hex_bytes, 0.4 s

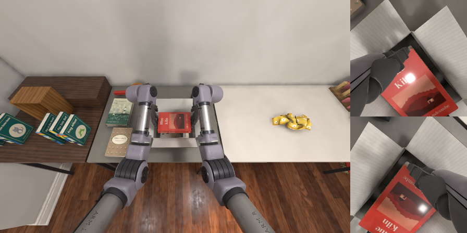R 37 614 401, -89 45 0, 45 89 0, 29, tips 56 104 75, 30 142 98, 5 153 103, -20 144 99, -44 120 88. L -44 613 402, 89 46 0, 46 -89 -1, 29, tips 56 -104 74, 30 -142 98, 5 -152 103, -20 -144 98, -44 -123 85. Base. Head 0 58. Camera 837, 0 85 53, 100 0 0

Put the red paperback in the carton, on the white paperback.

7F1A359876A58117FBDAC8008008008008008008008077ED8008008008008008007EB5CA98896A7FF809DBC8008008007FF7E97F08007F87FE800800800800800800800800800800800
